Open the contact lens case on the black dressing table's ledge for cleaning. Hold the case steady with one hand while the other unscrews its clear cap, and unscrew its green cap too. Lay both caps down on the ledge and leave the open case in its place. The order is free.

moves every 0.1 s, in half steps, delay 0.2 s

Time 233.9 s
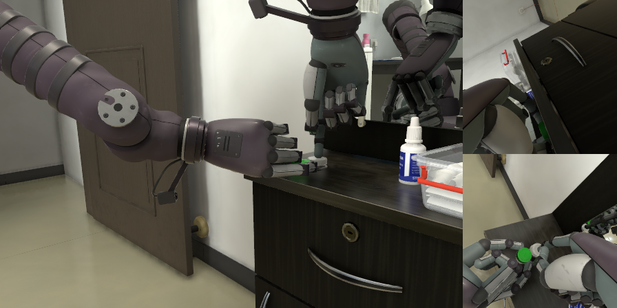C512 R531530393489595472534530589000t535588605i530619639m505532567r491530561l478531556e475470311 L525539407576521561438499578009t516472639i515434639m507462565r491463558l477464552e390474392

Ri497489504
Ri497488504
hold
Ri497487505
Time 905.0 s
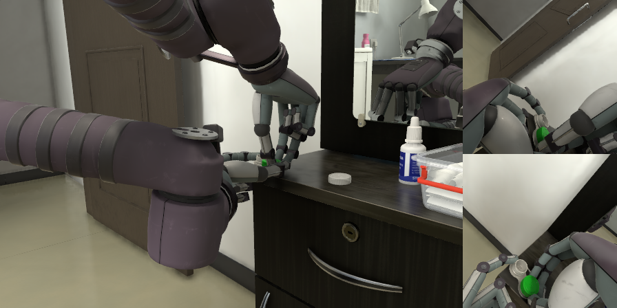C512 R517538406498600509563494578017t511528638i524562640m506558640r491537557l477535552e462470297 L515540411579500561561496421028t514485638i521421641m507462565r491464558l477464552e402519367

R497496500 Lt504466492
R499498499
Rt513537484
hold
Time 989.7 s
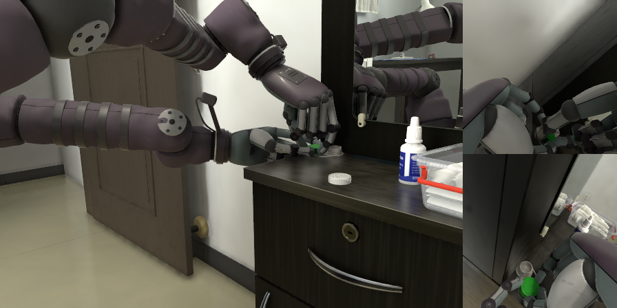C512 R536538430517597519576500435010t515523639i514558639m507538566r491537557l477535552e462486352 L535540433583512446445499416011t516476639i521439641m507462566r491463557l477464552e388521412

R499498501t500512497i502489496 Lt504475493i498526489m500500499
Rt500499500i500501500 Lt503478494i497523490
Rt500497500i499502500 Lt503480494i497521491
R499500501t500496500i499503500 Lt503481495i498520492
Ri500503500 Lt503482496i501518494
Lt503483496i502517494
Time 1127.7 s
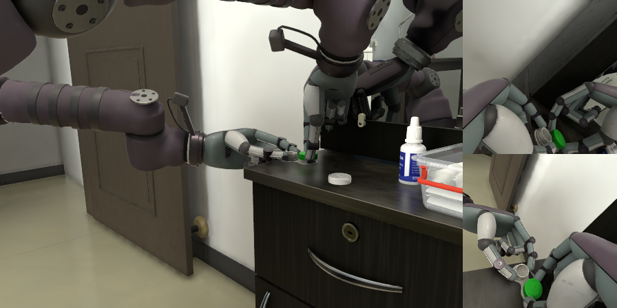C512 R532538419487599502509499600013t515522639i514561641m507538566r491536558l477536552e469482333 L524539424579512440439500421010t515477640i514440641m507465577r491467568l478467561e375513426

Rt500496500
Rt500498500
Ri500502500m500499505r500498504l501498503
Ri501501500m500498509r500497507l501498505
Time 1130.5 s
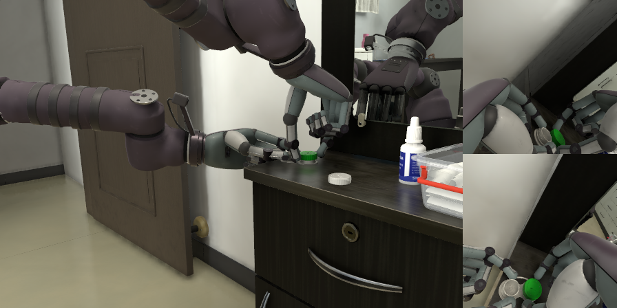C512 R531537418495599512588499547019t515517640i515566641m507535580r491532570l478532563e447459335 L524539425579512440439500421010t515477640i514440641m507465577r491467568l478467561e375513426

Rt500505500i500494500
hold
R499498499t500505500i500494500
Rt500501500i500497499
Rt500506499i501493497m500500498r500500498l500500498
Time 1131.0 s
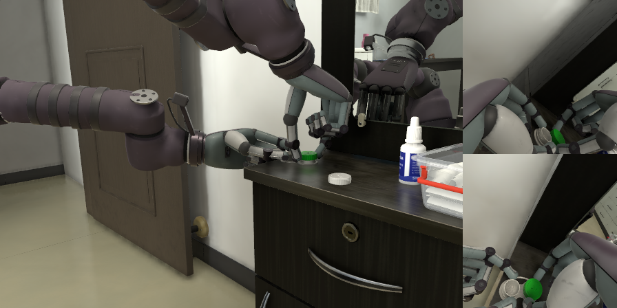C512 R531538418495599513588499547014t515520640i515563641m507535580r491532570l478532563e447459335 L524539425579512440439500421010t515477640i514440641m507465577r491467568l478467561e375513426

Rt500511497i501488495m500500496r500500496l500500497
Rt501514497i502487496
Rm500500496r500500496l500501497
Rm500500496r500501496l500501497
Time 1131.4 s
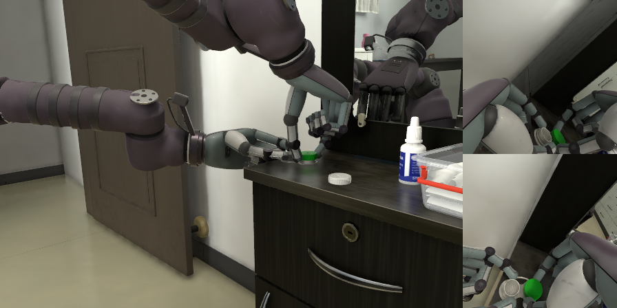C512 R531538418495599513588499547012t515521639i515561640m507535576r491532567l478532560e447459335 L524539425579512440439500421010t515477640i514440641m507465577r491467568l478467561e375513426

Rm500500496l500501497
Rm500500496r500501497l500501497
R497498500500490500500m500500496r500501497l500501497
R499498499500480500500
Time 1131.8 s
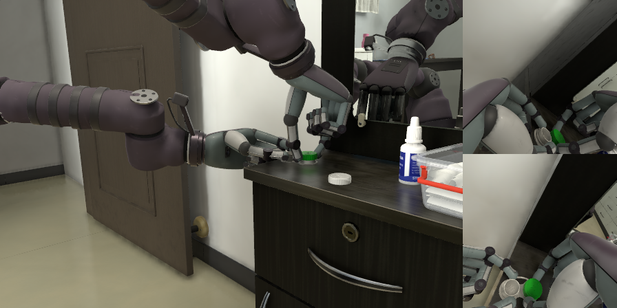C512 R531538418495599513588499547012t515522639i516561641m507535572r491533563l478533557e447459335 L524539425579512440439500421010t515477640i514440641m507465577r491467568l478467561e375513426

R500496500500466500500m500501497r500501497l500501497
R500496500500458500500
R500496500500452500500
R500498500500448500500i501487495m500501498r500502499l499501499
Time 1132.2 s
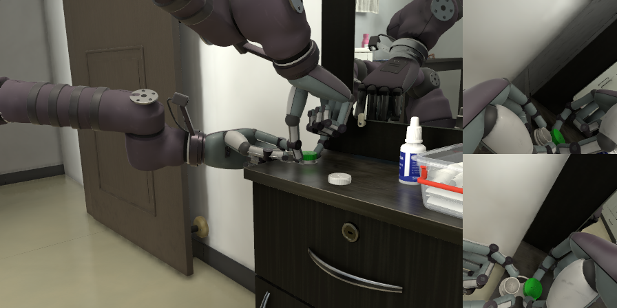C512 R532538418493599511580499560012t516522639i516561641m507536567r491534559l478535553e450461332 L524539424579512440439500421010t515477640i514440641m507465577r491467568l478467561e375513426

R500498500500448500500
R500496500501448501500
R499496501501448501500
R499496501501448501500
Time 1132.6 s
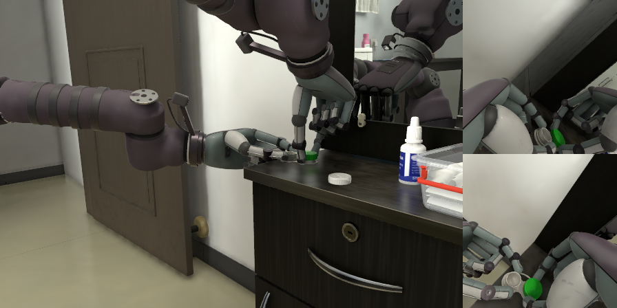C512 R532538418491599509563499578013t516522639i516561640m507537566r491536558l477536552e456465329 L524539424579512440439500421010t515477640i514440641m507465577r491467568l478467561e375513426

R499498501500446500500
R500496500501446499500
R500498500500448500500
R499496499500450500500
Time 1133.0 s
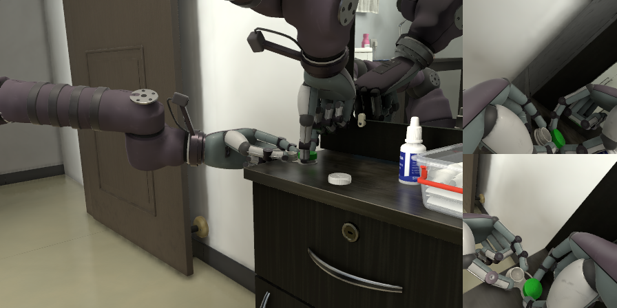C512 R532538419488599505534499594013t516522639i516561640m507537566r491536558l477536552e464474329 L524539425579512440439500421010t515477640i514440641m507465577r491467568l478467561e375513426

R497498500500454500500
R499498499501462501500
R499494499501476501500
R497488500500488500500
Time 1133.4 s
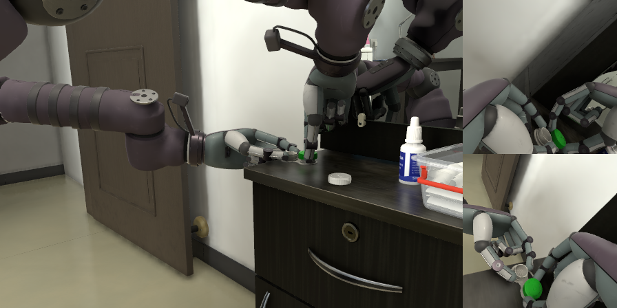C512 R532537419487599502509499600013t516522639i516561640m507537566r491536558l477536552e469482333 L524539425579512440439500421010t515477640i514440641m507465577r491467568l478467561e375513426

R497488500
hold
hold
hold
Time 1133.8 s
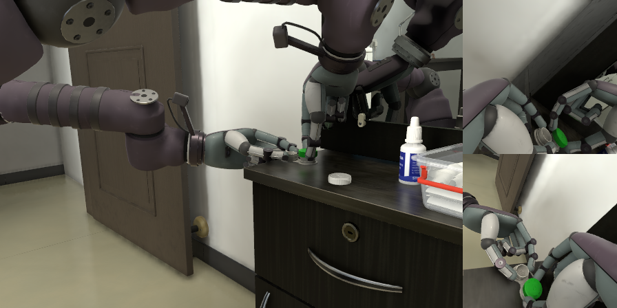C512 R532536419487599502503499600013t516522639i516561640m507537566r491536558l477536552e469484335 L524539425579512440439500421010t515477640i514440641m507465577r491467568l478467561e375513426

R499496499500500500500
hold
hold
R497498500
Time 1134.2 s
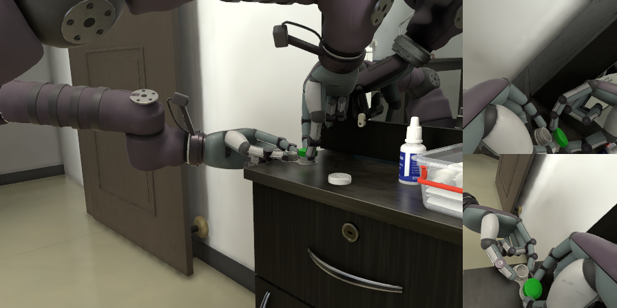C512 R532536418487599502503499600013t516522639i516561640m507537566r491536558l477536552e469484335 L524539425579512440439500421010t515477640i514440641m507465577r491467568l478467561e375513426

hold
hold
R497484500
R497472497
R500468492500506500500
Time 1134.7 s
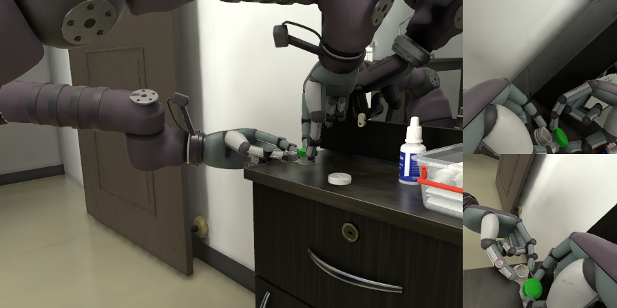C512 R532536419487599502503499600013t516522639i516561640m507537566r491536558l477536552e469484335 L524539425579512440439500421010t515477640i514440641m507465577r491467568l478467561e375513426

R502476480500512500500
R504486471500520500500
R505494464500524500500
R505498464500524500500
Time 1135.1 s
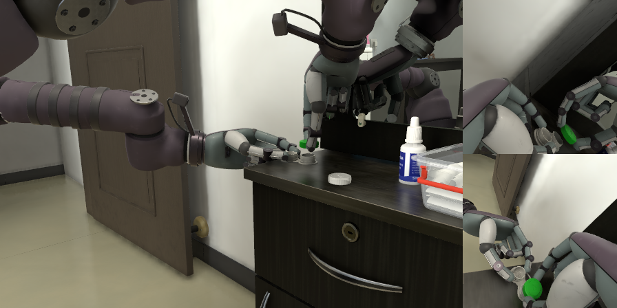C512 R532532416487599502508499600013t516522639i516561640m507537566r491536558l477536552e468481333 L524539425579512440439500421010t515477640i514440641m507465577r491467568l478467561e375513426

R505498464500524500500
R507498463500524500500e489470458
R507498463500526500500e488470460
R507498463501526499500e485470462
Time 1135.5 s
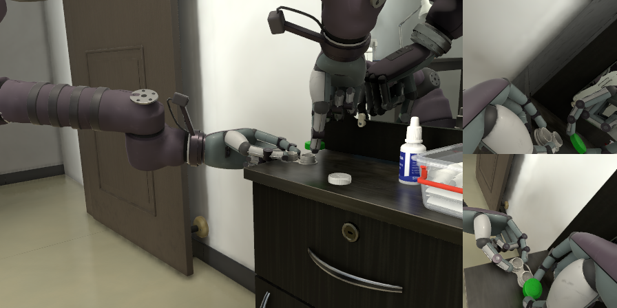C512 R534532411487599504522499598013t516522639i516561640m507537566r491536558l477536552e466475326 L524539425579512440439500421010t515477640i514440641m507465577r491467568l478467561e375513426

R505500464501526499500
R505500464500524500500
R504502469500524500500
R505512477500524500500
